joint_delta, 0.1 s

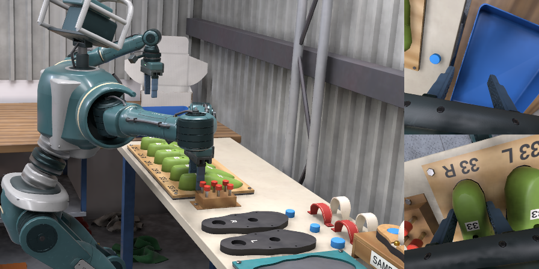R joints 104 72 -104 138 93 -86 72, 301 -251 28, -1 0 -100, 10 100 0, 52. L joints 103 73 -78 103 99 -112 32, 400 390 170, 1 0 -100, 0 100 0, 60. Torso joints 257. Base. Camera -489 -1890 633, 43 87 -24, 90 -43 5

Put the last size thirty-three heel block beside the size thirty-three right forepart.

R500500500500500500500515 B500500500
